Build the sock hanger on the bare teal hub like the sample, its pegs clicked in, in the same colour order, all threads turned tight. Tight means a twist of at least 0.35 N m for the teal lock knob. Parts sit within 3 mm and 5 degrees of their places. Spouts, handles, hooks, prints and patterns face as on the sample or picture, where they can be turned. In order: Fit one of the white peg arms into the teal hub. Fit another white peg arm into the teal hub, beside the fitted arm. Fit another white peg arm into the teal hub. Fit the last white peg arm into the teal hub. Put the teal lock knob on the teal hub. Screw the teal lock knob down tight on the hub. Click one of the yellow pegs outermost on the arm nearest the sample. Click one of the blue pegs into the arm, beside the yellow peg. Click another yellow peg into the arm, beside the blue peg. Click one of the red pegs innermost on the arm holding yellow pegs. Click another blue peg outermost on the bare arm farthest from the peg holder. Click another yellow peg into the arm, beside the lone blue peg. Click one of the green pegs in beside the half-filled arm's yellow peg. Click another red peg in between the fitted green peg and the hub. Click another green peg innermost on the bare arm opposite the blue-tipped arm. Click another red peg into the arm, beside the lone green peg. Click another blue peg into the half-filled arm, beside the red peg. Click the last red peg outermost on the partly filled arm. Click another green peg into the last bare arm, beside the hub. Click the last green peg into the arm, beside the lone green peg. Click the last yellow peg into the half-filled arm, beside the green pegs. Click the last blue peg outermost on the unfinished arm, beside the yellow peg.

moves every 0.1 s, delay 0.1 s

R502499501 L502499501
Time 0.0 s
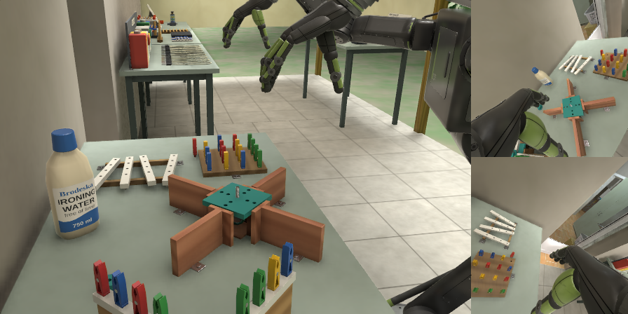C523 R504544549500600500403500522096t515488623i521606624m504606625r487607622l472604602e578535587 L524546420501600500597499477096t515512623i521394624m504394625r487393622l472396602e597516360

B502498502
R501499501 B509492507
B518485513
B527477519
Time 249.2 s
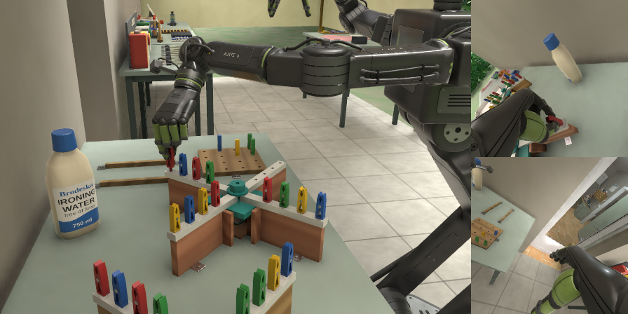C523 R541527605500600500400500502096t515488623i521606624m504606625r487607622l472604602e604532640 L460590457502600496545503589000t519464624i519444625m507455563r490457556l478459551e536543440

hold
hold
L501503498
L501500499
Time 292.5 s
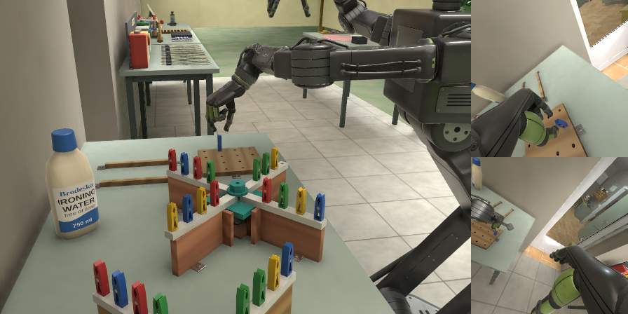C523 R541527605500600500400500502096t515488623i521606624m504606625r487607622l472604602e603532640 L485602536500600499598500519010t515471625i515436626m506457574r490460566l478461559e537546468

hold
hold
hold
hold
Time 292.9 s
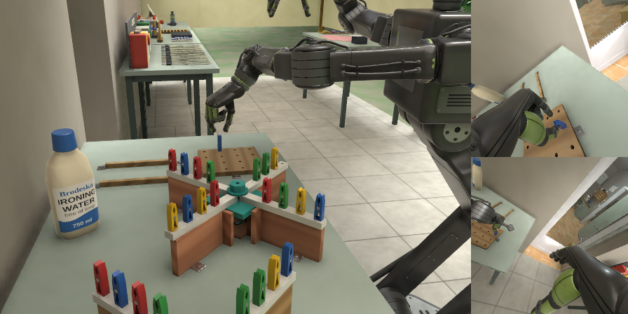C523 R541527605500600500400500502096t515488623i521606624m504606625r487607622l472604602e604532640 L485602536500600500598500519010t515471625i515436626m506457574r490460566l478461559e537546468

L500499498
hold
hold
hold
L501510499e502512502
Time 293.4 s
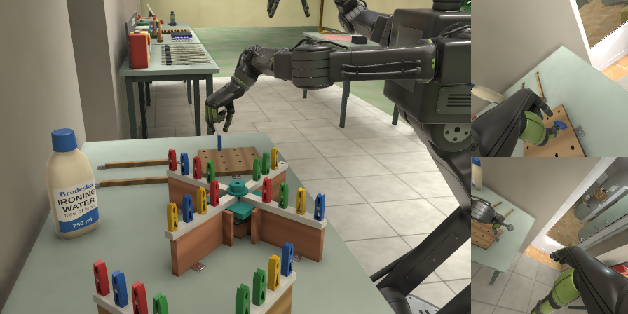C523 R541527605500600500400500502096t515488623i521606624m504606625r487607622l472604602e604532640 L484603535500600500598500519010t515471625i515436626m506457574r490460566l478461559e537546468

L501519499t501498499i500502499e503521503
L501519499i500502500
L501513499t500495500i500504500
L501507499t500497500
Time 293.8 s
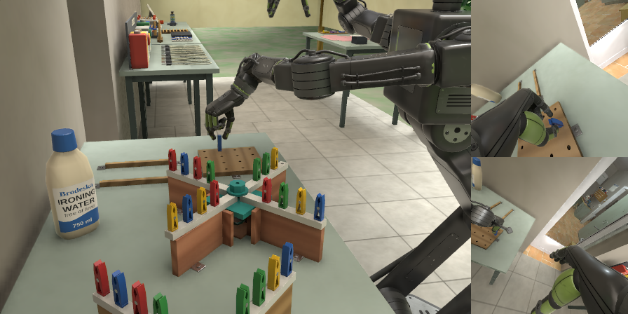C523 R541527605500600500400500502096t515488623i521606624m504606625r487607622l472604602e603533640 L484610535500600500598500519007t515469624i516437625m506457574r490460566l478461559e538553468

Lt500497500i501505500
Lt500496500i501505500
Li501505500
Lt500500499i500501500
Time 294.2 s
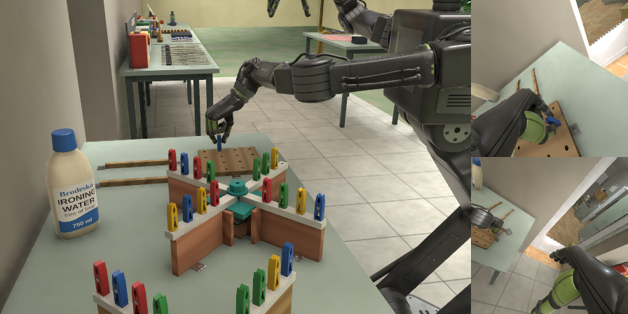C523 R541527605500600500400500502096t515488623i521606624m504606625r487607622l472604602e603533640 L484611535500600500598500519001t515465624i516442626m506457574r490460566l478461559e538553468

Lt501494498i501507497m500500499r500500499l500500499
Lt501487495i502513494m500500497r500500497l501500497
L501497499t501483494i502516493
L501486499t502484494i502514494m500500497r500500497l501499497
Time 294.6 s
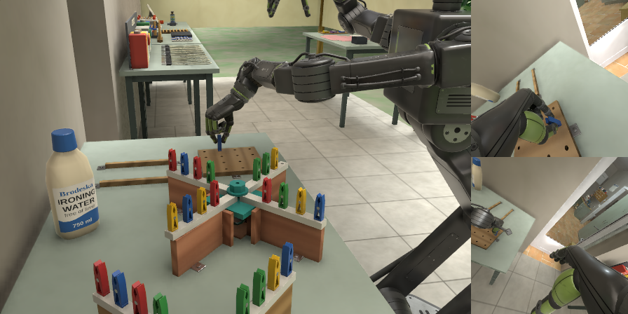C523 R541527605500600500400500502096t515488623i521606624m504606625r487607622l472604602e603533640 L484611535500600500598500519000t515465624i517444625m506456572r490460564l479461557e538553468

L503476496500501500500m500500497r500500497l501499497
L513476479500506500500m500500497r500500497
L523480461500511500500t502485495m500500497r500500497l500500498
L529482450501514500500e499490430
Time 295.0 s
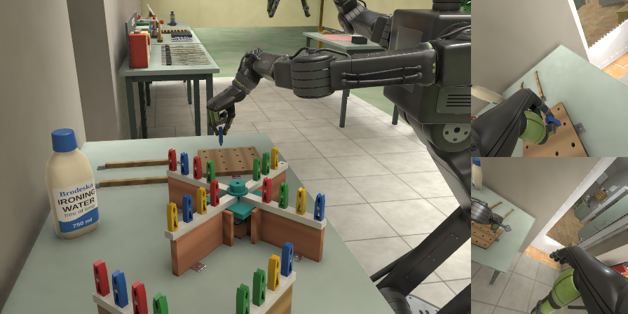C523 R541527605500600500400500502096t515488623i521606624m504606625r487607622l472604602e603533640 L488603530500600499599500513000t515464623i516444625m506456569r490460560l479460554e536549455

L533483443500519500500m500500497r500499497l500499498e506488425
L535484441500523499500e516489420
L536485441500524499500m500500497
L536483440499524500500m500500497r499499499l500499499
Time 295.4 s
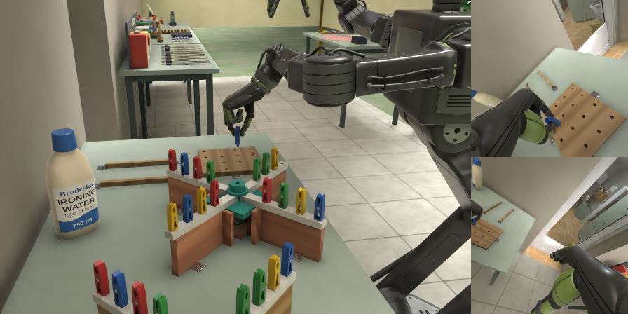C523 R541527604500600500400500502096t515488623i521606624m504606625r487607622l472604602e604532640 L501596505499600500599501483000t515464624i516444625m506456566r491459557l479459552e542544420

L536485441499523499500
L535485443500522499500
L532486446500520499500m500499499r500499499e555490444
L528491454500515499500e551491457
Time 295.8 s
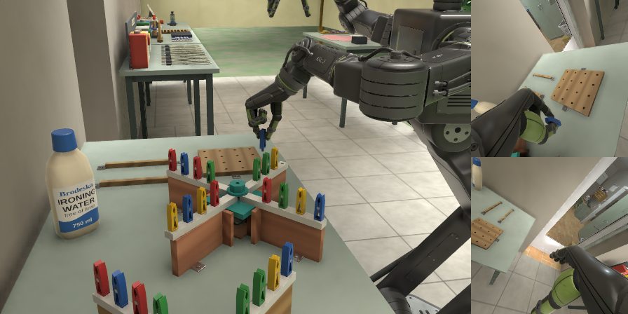C523 R541527605500600500400500502096t515488623i521606624m504606625r487607622l472604602e604532640 L516589480499600500588501452000t515464624i516444625m506456563r490458557l478458551e563541392

L520498466
L512504479500502499500
L506503491
L502501498499500500500
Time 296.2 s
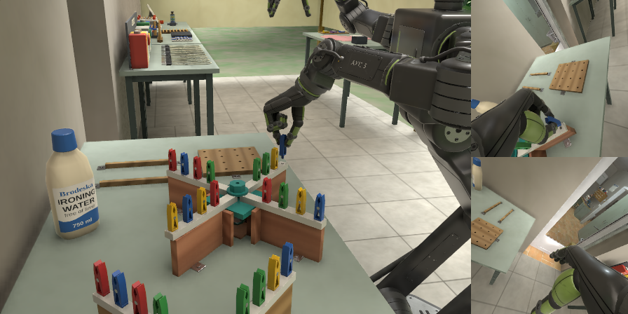C523 R541527604500600500400500502096t515488623i521606624m504606625r487607622l472604602e604532640 L523589467500600501582500443000t515464624i516444625m506455563r490458556l478458551e575540383

hold
hold
L500501499501499501500
L499503498502497502500
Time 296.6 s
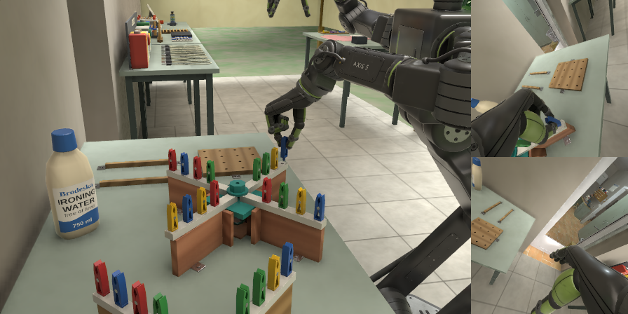C523 R541527605500600500400500502096t515488623i521606624m504606625r487607622l472604602e604532640 L523589468500600500582500443000t515464624i516444625m506455563r490458556l478458551e575540383

L499504498
L499504498
L500505499
L501505499
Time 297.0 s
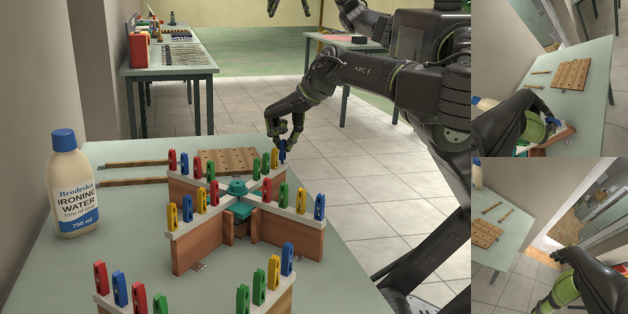C523 R541527605500600500400500502096t515488623i521606624m504606625r487607622l472604602e604532640 L522591467498600502584502446000t515464624i516444625m506455563r490458556l478458551e576542383

hold
L501503499
hold
hold
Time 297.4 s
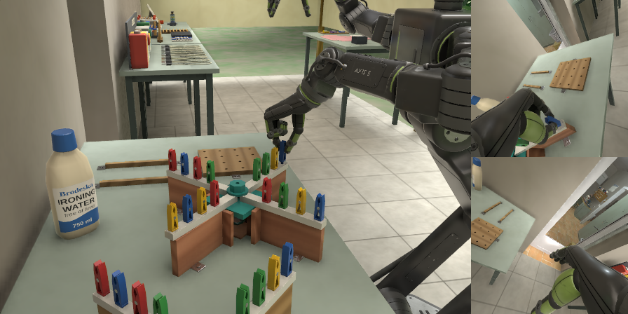C523 R541527605500600500400500502096t515488623i521606624m504606625r487607622l472604602e604532640 L522592467498600502584503445000t515464624i516444625m506455563r490458556l478458551e576542383

L501505498
L501508498
L502510498
L502512497
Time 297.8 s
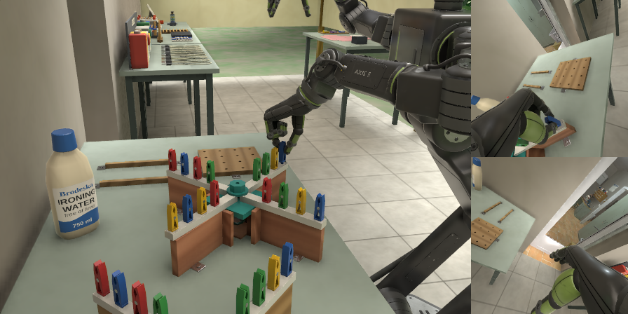C523 R541527605500600500400500502096t515488623i521606624m504606625r487607622l472604602e604532640 L522592467497600502584503445000t515464623i516444625m506455563r490458556l478458551e576542383

L502514497
L502513497
L502513497
hold
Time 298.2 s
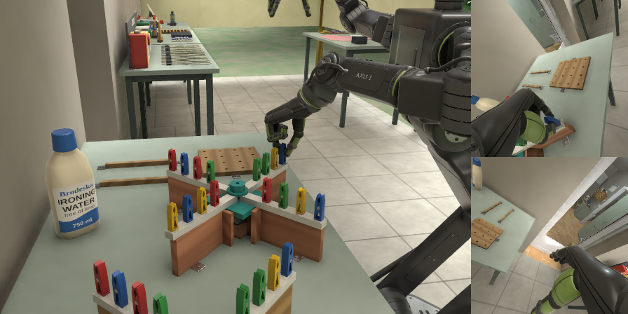C523 R541527605500600500400500502096t515488623i521606624m504606625r487607622l472604602e604532640 L522594467497600502584504445000t515463623i516444624m506455563r490458556l478458551e576543383

hold
L501507498
L501502498t501488496i502514495
L501501498500501499500t501489497i502513496
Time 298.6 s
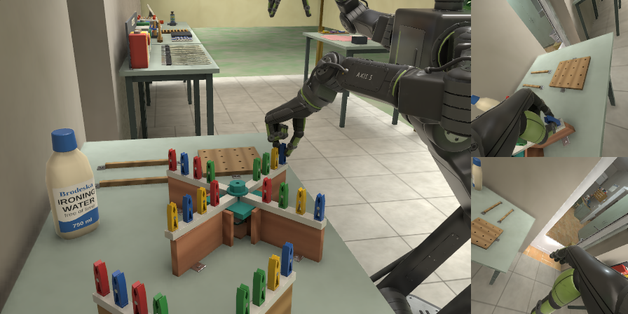C523 R541527605500600500400500502096t515488623i521606624m504606625r487607622l472604602e604532640 L523593467498600502584503445000t515463623i516443625m506455563r490458556l478458551e576543383

L503502497500503499500
L505502495499503500500
L505502495499503500500t501490497
hold
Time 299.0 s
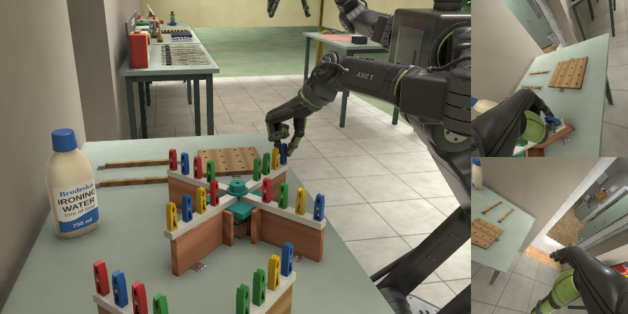C523 R541527605500600500400500502096t515488623i521606624m504606625r487607622l472604602e604532640 L524593466497600501581503442000t515463623i516442625m506455563r490458556l478458551e578542382

L502503497i502513495
Lt501491497
hold
L502502497500500499500
hold
L503501496
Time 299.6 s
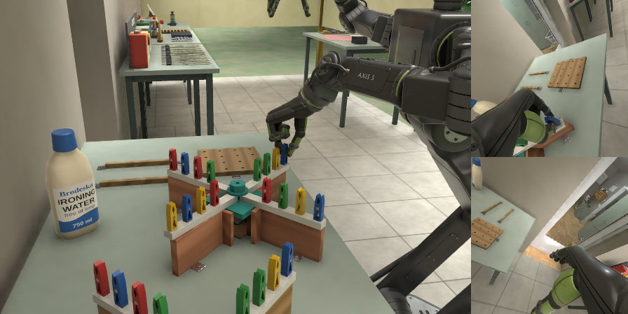C523 R541527605500600500400500502096t515488623i521606624m504606625r487607622l472604602e604532640 L524593466498600502581503441000t515463623i516442625m506455563r490458556l478458551e578542382

hold
L502501497500501500500t501493498i502509497
Lt500498499i500503499
Lt500501500i500499500
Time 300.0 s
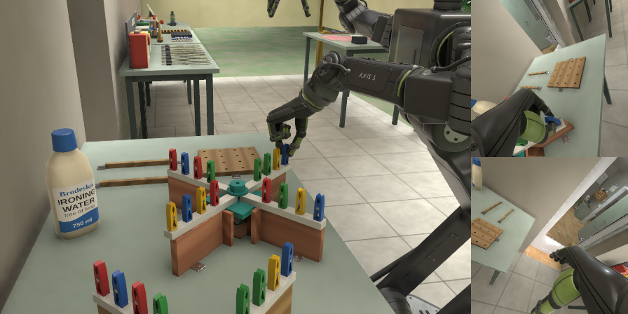C523 R541527605500600500400500502096t515488623i521606624m504606625r487607622l472604602e604532640 L524593466498600502580503440000t515463624i516442625m506455563r490458556l478458551e579542381

Lt500503500i500497500
Lt500505500i500496500
Lt500504500
hold
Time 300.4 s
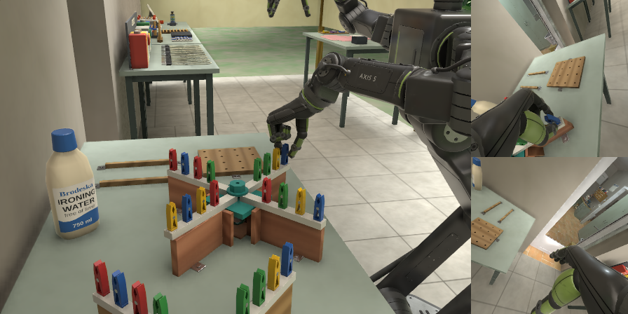C523 R541527605500600500400500502096t515488623i521606624m504606625r487607622l472604602e604532640 L524593465498600502580503441007t515468624i516437625m506455563r490458556l478458551e579542381

Li499499500
Li499500500
L501497500
L501493500500498500500t500506501i500495500m500500502r500501502l500501501
L501485500500491500500t500517501i500484500m500503504r500503503l501503503
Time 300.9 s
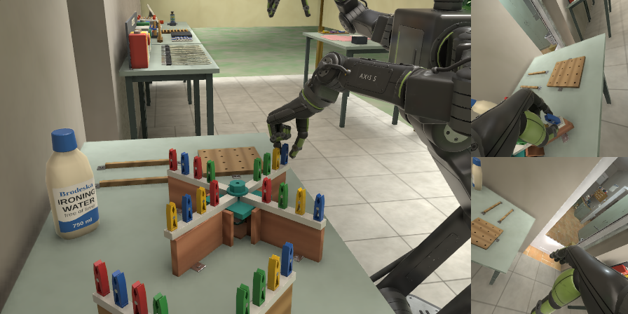C523 R541527604500600500400500502096t515488623i521606624m504606625r487607622l472604602e604532640 L524592465498600502581503442009t515470624i515436625m506455563r490458557l478459551e579542381

L501478500500483499500t500516501m500500505r500501506l500502505
L502476500500476499500t500511500i500490500m500500506r500501504l500501503
L503476501500470499500t500505500i500496500m500500506r500500503l500500502e478487513
L505476502500467499500m500500505r500500502l501500502e472483518
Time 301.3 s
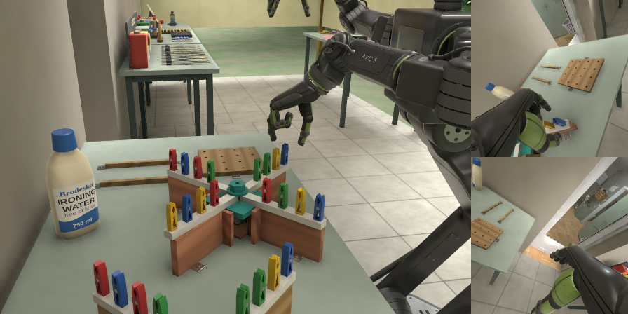C523 R541527604500600500400500502096t515488623i521606624m504606625r487607622l472604602e604532640 L525583465499600501596501473032t515486625i515421625m506456570r490460562l478461556e573538385

L507477502500468499500m500500504r500500502
L509480502500475499500r500500502l500500502
L509482502499482500500r500500502l500500502
L507489501499491500500r500500502
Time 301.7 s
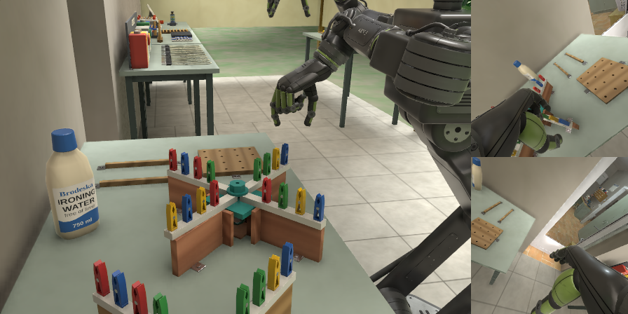C523 R541527605500600500400500502096t515488623i521606624m504606625r487607622l472604602e604532640 L528574467499600500599501512034t515487625i515420626m506456574r490460565l478461558e562532393

hold
L502500499500500499500l500500501
L501500498
hold
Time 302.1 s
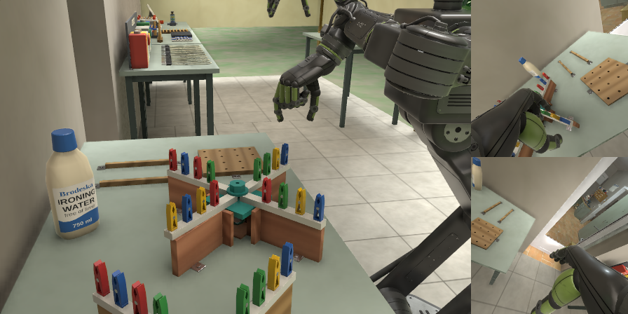C523 R541527605500600500400500502096t515488623i521606624m504606625r487607622l472604602e604532640 L528573467500600500599500514034t515487625i515420626m506456574r490460566l478461560e562531394

hold
hold
hold
hold
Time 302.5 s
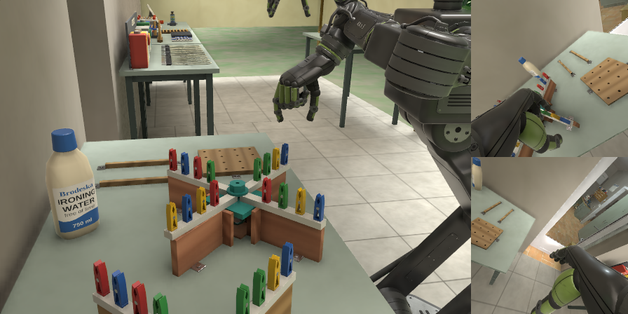C523 R541527605500600500400500502096t515488623i521606624m504606625r487607622l472604602e604532640 L528573467500600500599500514034t515487625i515420626m506456574r490460566l478461560e562531394

hold
hold
hold
hold
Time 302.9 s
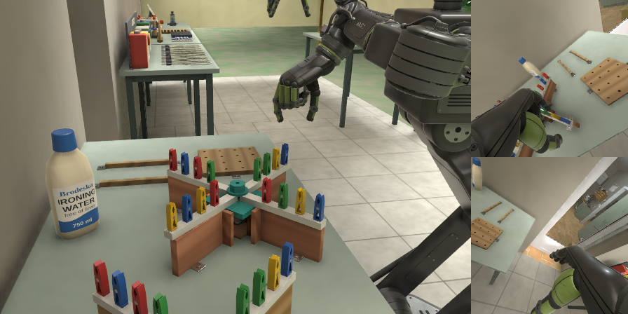C523 R541527605500600500400500502096t515488623i521606624m504606625r487607622l472604602e604532640 L528573466500600500599500514034t515487625i515420626m506456574r490460566l478461560e562531393

done
